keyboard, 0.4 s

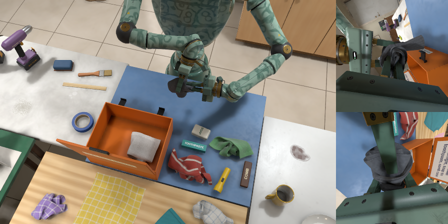R 31 1146 751, -27 83 -49, -21 -54 -81, 49. L 68 1128 745, -96 12 25, -5 81 -59, 9. Base. Camera 1368, -2 88 48, 100 2 0

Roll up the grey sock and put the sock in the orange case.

R> x6 L> x2
